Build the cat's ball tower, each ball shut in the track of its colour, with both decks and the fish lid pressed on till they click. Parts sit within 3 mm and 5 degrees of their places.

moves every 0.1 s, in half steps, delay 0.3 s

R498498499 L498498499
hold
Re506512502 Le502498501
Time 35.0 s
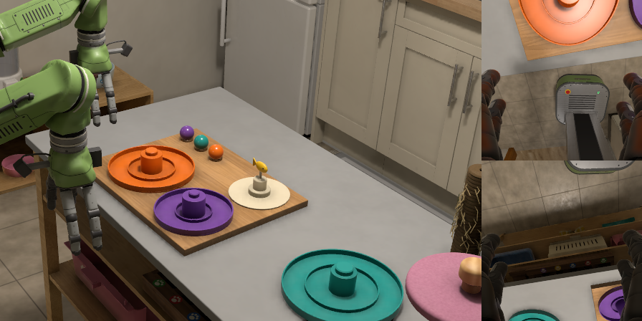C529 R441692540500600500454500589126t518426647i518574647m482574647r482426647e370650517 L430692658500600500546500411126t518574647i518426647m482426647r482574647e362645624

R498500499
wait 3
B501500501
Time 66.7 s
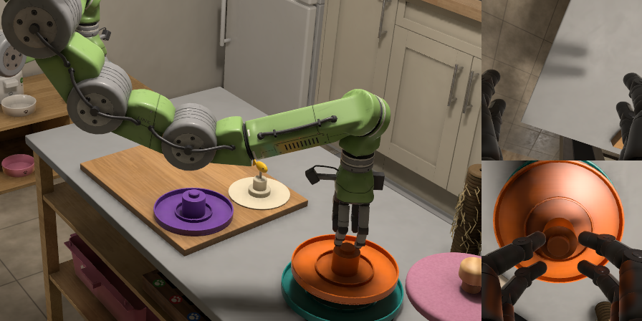C529 R564708570501600500499500600033t520476644i518525646m482526646r482474646e488662569 L412717737500600500587500451126t518574647i518426647m482426647r482574647e374669672

R439492602500476503500
R436496602500476503500
R436498602501474501500
R436498602501474501500
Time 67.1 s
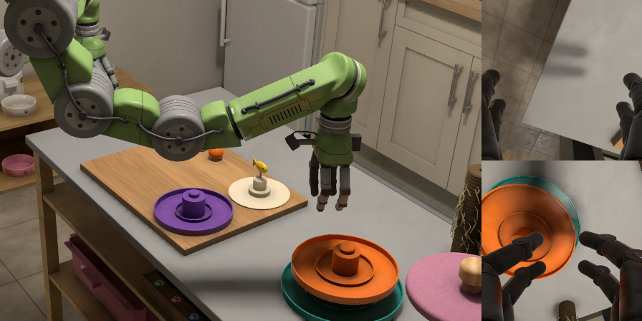C529 R554701589501600500483500599037t519473647i518526646m482527646r482473647e481663577 L412717737500600500587500451126t518574647i518426647m482426647r482574647e374669672

R438500601501476501500t500499500i500501501
R439500602500476503500
R440500601500476500500
R439500599501476501500
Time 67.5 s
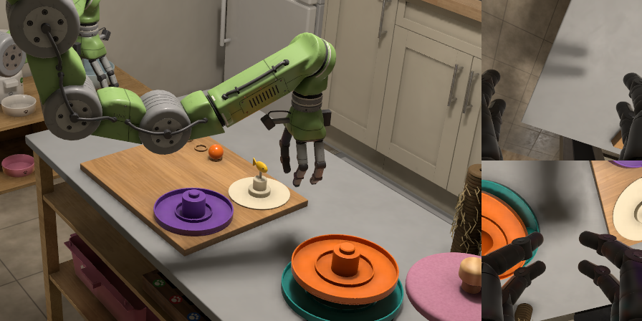C529 R542700610501600500466500594037t519473647i518527646m482527646r482473647e473664585 L412717737500600500587500451126t518574647i518426647m482426647r482574647e374669672

R440500598501476501500
R440500598501476501500
R440508598501476501500
R443514598501474501500
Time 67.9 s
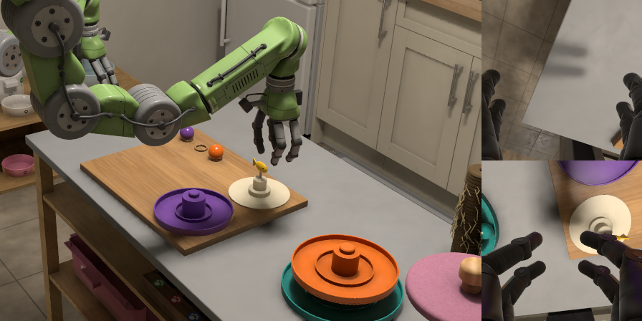C529 R530700631500600500450501587039t519472647i518528647m482527646r482473647e468665594 L412717737500600500587500451126t518574647i518426647m482426647r482574647e374669672

R443524595501474499500
R444532593501476499500
R444540591503476500500
R447546588503476500500
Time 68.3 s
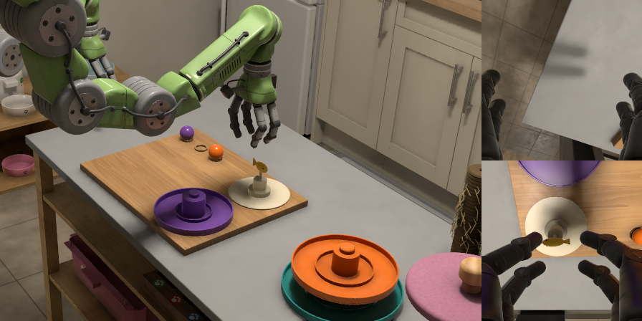C529 R519702650500600499437500578039t519472647i518528647m482527646r482473647e464665604 L412717737500600500587500451126t518574647i518426647m482426647r482574647e374669672

R448552583503476500500
R453552579503478500500
R463542562503482500500
R474528542503488500500
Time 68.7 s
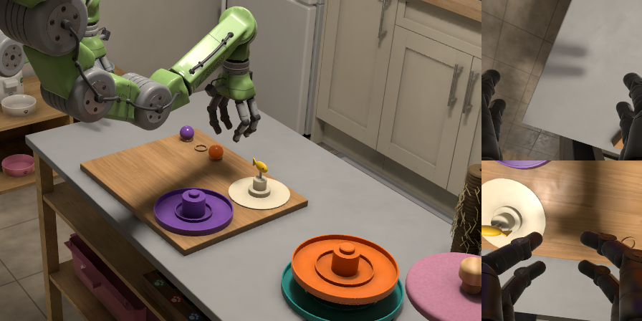C529 R507711672500600499423501564039t519472647i518528647m482527646r482473647e461667613 L412717737500600500587500451126t518574647i518426647m482426647r482574647e374669672

R488514519503494500500
R496504504
Re497472497
hold
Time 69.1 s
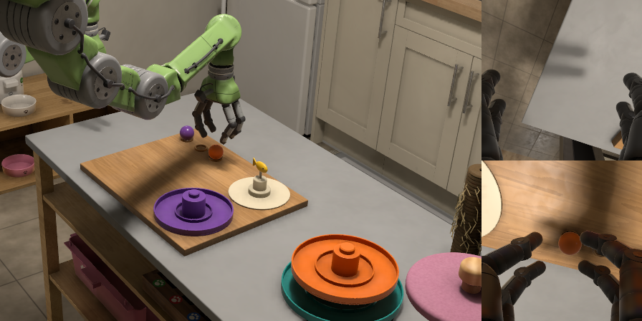C529 R499720686500600499415500553039t519472647i518528647m482527646r482473647e459666621 L412717738500600500587500451126t518574647i518426647m482426647r482574647e374669672

R501498496501500499500
R500498497
R499504504
R498518514
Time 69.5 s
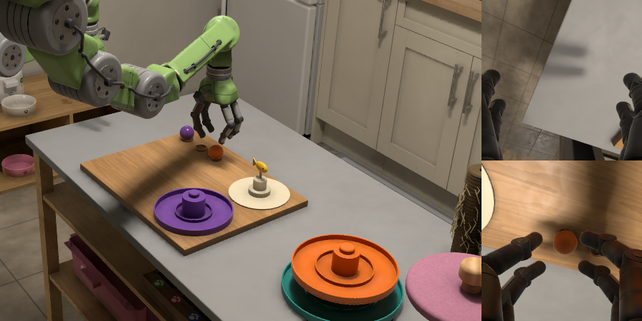C529 R498720687500600500415500552039t519472647i518528647m482527646r482473647e458666621 L412717737500600500587500451126t518574647i518426647m482426647r482574647e374669672

R499532516
R499544507
R499544501
R499536499
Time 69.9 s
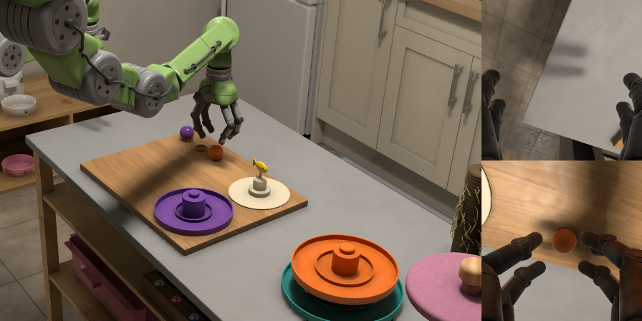C529 R498721688500600500415500552039t519472647i518528647m482527646r482473647e458665622 L412717737500600500587500451126t518574647i518426647m482426647r482574647e374669672

R500522497t500505500i500494500m500496501r500505500
R500510497
R498504496t500505500i500494500m500495500r500505500
R498504496t500505500i500494500m500494500r500505500
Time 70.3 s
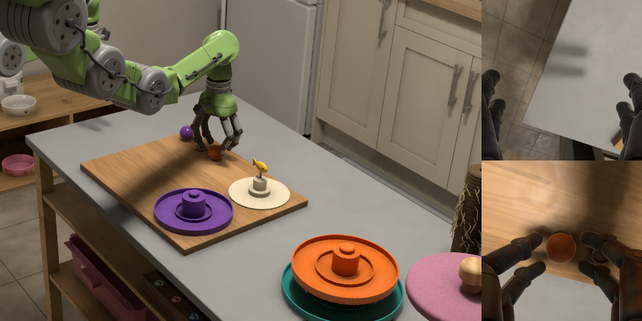C529 R498730690500600499415500552039t519472647i518528647m482527646r482473647e459665624 L412717738500600500587500451126t518574647i518426647m482426647r482574647e374669672

Rt500505500i500494500m500494500r500505500
R500500497t500505500i500494500m500494500r500505500
Rt500505500i500494500m500494500r500506500
Rt500501499i500497499m500497499r500502499
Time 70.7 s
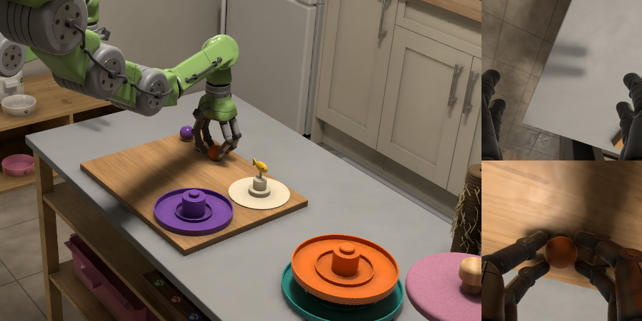C529 R498733690500600500415500552026t519479647i518521647m482522647r482478647e459665623 L412717737500600500587500451126t518574647i518426647m482426647r482574647e374669672

Rt500504498i500492497m500493497r500507497
Rt500508497i500487495m500488495r500512495
Rt500510497i500486495m500487495r500514495
Ri500487495
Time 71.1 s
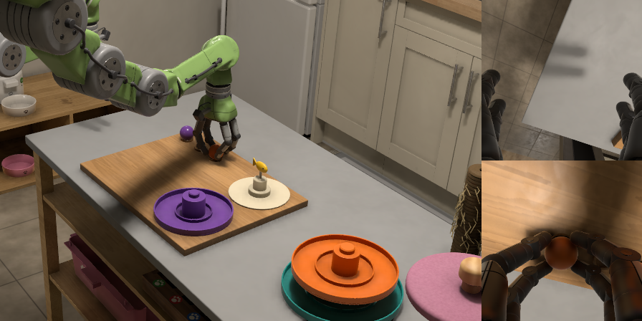C529 R498733690500600500415500552019t519482647i518517648m482518648r482481647e459665623 L412717737500600500587500451126t518574647i518426647m482426647r482574647e374669672

Rt499507497r500514495
hold
hold
R498474493
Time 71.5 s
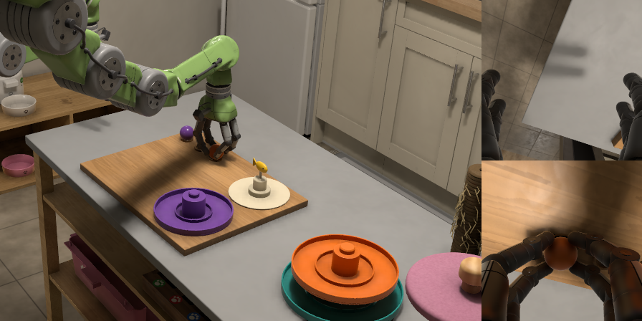C529 R498733690500600500415500552013t519485646i518515647m482515646r482482646e459666623 L412717738500600500587500451126t518574647i518426647m482426647r482574647e374669672

R498454482500502500500
R497450448500510500500
R495458412500520500500
R494464393499524501500
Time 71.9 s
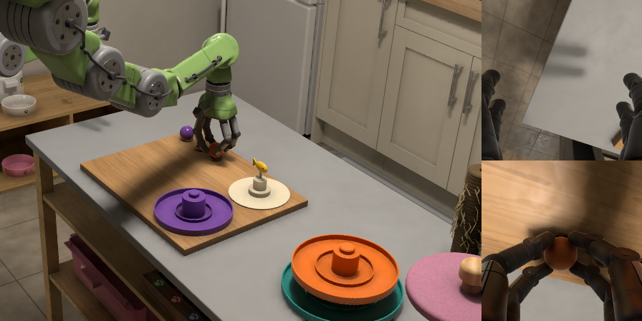C529 R498730690500600500415500552013t519486645i518514647m482515646r482483646e458666623 L412717738500600500587500451126t518574647i518426647m482426647r482574647e374669672

R496468386499524501500
R498474385499524501500
R503476387497526503500t500504499i500488495r500513495
R510478388496526502500
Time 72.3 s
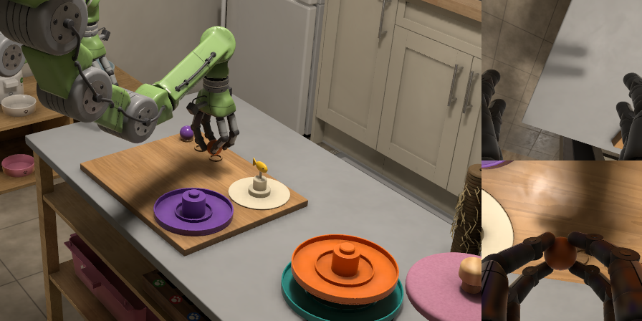C529 R497722672501600501422500563012t519486645i518514646m482515646r482483646e455674611 L412717737500600500587500451126t518574647i518426647m482426647r482574647e374669672

R517480386497526500500
R525482389497526500500
R534486389497526503500
R544490393497526503500
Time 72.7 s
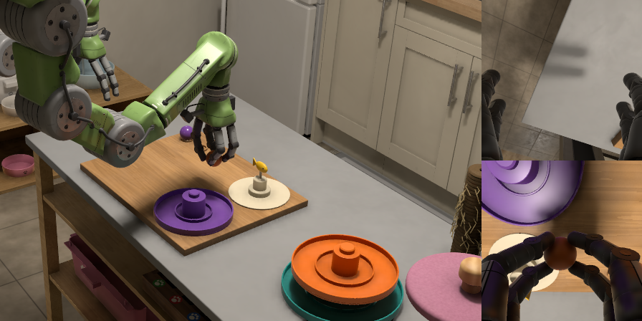C529 R498717649501600501435500576012t519486645i518514646m482514646r482482646e450680596 L412717737500600500587500451126t518574647i518426647m482426647r482574647e374669672

R552494395497526500500
R560496399497526500500
R562500402497526500500
R564500404499526499500t499505498m500490496
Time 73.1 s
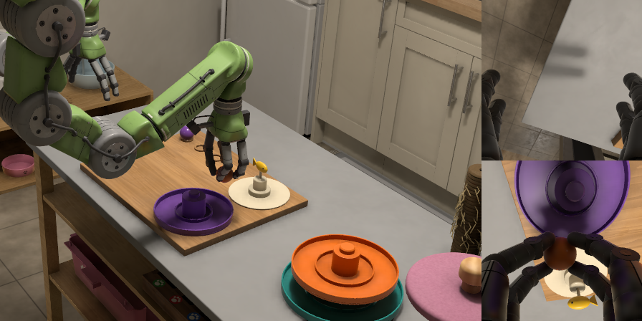C529 R505714629500600501448499585011t519486645i518514646m482514646r482482646e448679585 L412717737500600500587500451126t518574647i518426647m482426647r482574647e374669672

R564500404499526499500
R564498404499524499500
R564498404499524499500
R564498404499524499500
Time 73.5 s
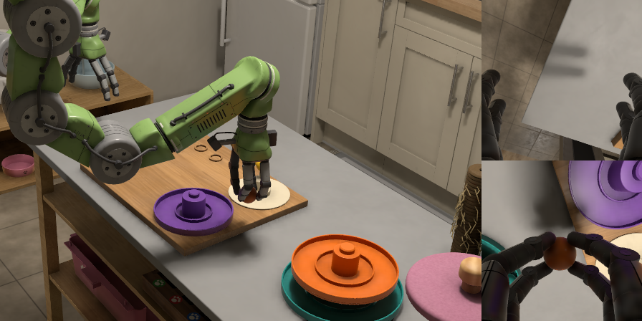C529 R519714607500600501467499594011t519487645i518514646m482514645r482482646e451679580 L412717737500600500587500451126t518574647i518426647m482426647r482574647e374669672

R563498405499526499500
R563498408499524499500
R559498412499522499500
R546496428499518499500
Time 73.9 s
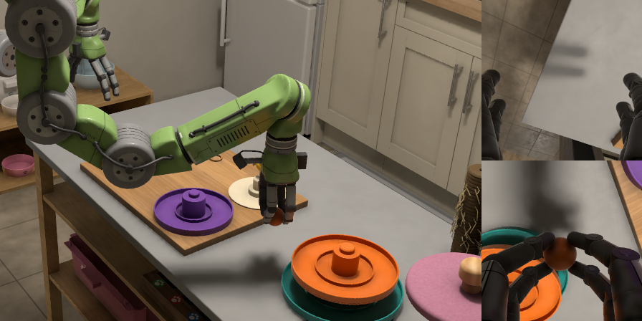C529 R533714587500600501484499599011t519486645i518514646m482514646r482482646e460678575 L412717737500600500587500451126t518574647i518426647m482426647r482574647e374669672

R531496450499514499500
R513498474
Re496462499
R497496500
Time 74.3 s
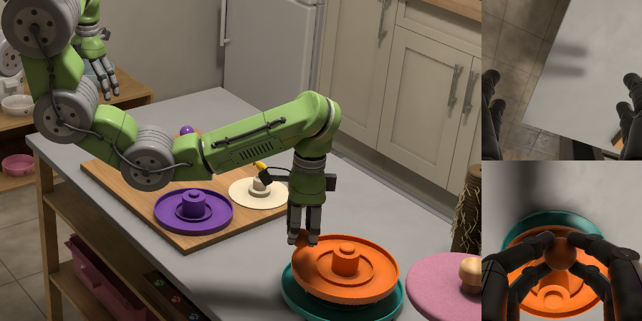C529 R544714570500600500499500600012t520486645i518514646m482514646r482482646e470675569 L412717737500600500587500451126t518574647i518426647m482426647r482574647e374669672

hold
R497500500
R497512500
R499522501
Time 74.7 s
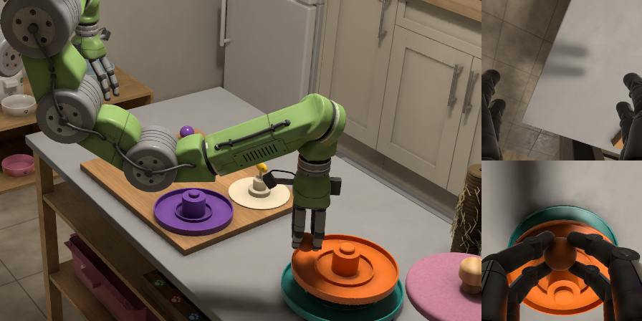C529 R545714568500600500501500600012t520486645i518514646m482514646r482482646e472675568 L412717737500600500587500451126t518574647i518426647m482426647r482574647e374669672

R499530501
R499534501
R497530500
R497520500t499505498i500492497m500492497r500510497
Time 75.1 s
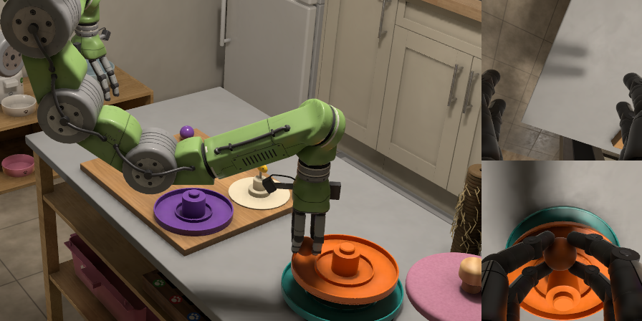C529 R546717568500600500501500600012t520486645i518514646m482514646r482482646e471676568 L412717737500600500587500451126t518574647i518426647m482426647r482574647e374669672

R497512500t500502499i500497499m500497499r500503499
R497506500t500499500i500501500m500501500r500499500
R497502500t500499500i500501500m500501500r500499500
R499500499t499498500i500502500m500502500r500498500
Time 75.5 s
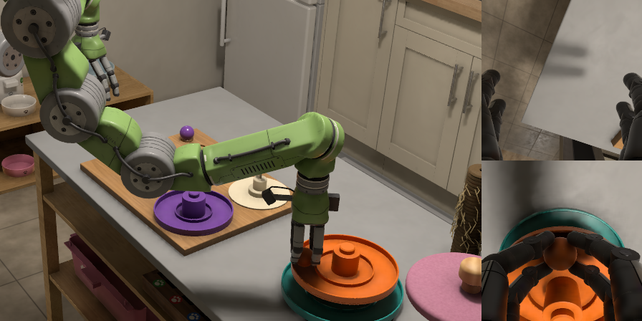C529 R546723569500600500501500600012t520486645i518514646m482515646r482482646e470678569 L412717737500600500587500451126t518574647i518426647m482426647r482574647e374669672

Rt499498500i500502500m500502500r500498500
R497500500t499494500i500508500m500506500r500495500
R497500500t499487500i500515500m500512500r500489499
Rt499488501i500516500r500491500
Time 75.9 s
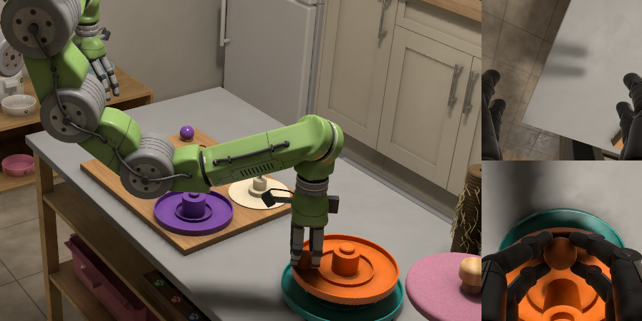C529 R546724568500600500501500600017t520483646i518516646m482517646r482479647e470679569 L412717737500600500587500451126t518574647i518426647m482426647r482574647e374669672

Rt499494501i500515500m500507500r500496500
Ri500511500m500502500
R497492500i500508500
R497472500t500503499i500494500m500495499r500505499
